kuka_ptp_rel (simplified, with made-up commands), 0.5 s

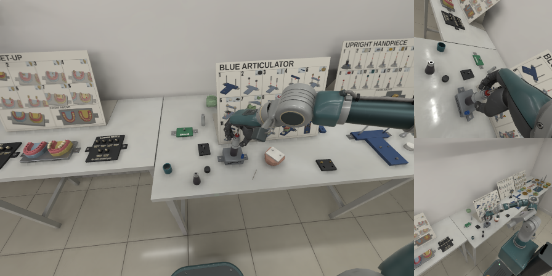R joints 124 65 -130 126 82 -38 22, 469 -141 110, 4 3 -100, 75 66 5, 29, tips 15 25 125, 23 69 125, 6 69 125, -10 41 64, -21 39 59. Torso joints 561. Base. Head -6 49. Camera 130 -12 520, 65 -6 -75, -10 -100 0

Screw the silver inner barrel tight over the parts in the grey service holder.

PTP_REL {A1 -21.43, A2 -1.63, A3 24.50, A4 -16.12, A5 37.38, A6 -17.91, A7 -65.10}
SET_ring({ring_x 0.0, ring_y -1.1, ring_z 2.1})
SET_little({little_x -0.3, little_y 0.0, little_z 1.0})
SET_torso({t1 -2.4})
